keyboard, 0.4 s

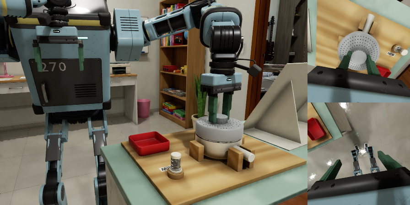R -291 44 691, 0 100 0, -96 0 -26, 110. L 183 175 585, 0 100 0, -84 0 -54, 43. Base. Camera 297, 0 22 97, 100 0 0

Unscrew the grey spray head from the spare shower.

L> r2 s1 q48 x10
